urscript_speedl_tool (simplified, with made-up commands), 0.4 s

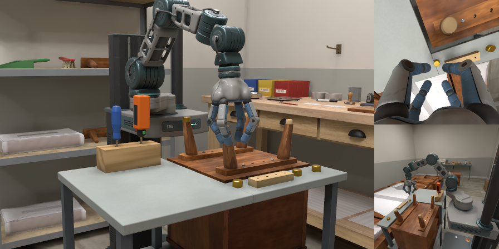R 124 191 1038, 7 99 -8, 86 -10 -50, 44, tips 0 -32 157, 32 0 157, 0 31 157, -31 0 157. Base. Camera 321, 0 15 99, 100 0 0

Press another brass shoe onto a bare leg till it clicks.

speedl(in_tool([-0.021, 0.023, 0.152, 0.21, 0.07, 0.04]), a=5)
rq_move(186)
set_thumb([0.000, 0.000, 0.000])
set_index([0.000, 0.000, 0.000])
set_middle([0.000, 0.000, 0.000])
set_ring([0.000, 0.000, 0.000])
set_base([0.000, 0.000, 0.000])
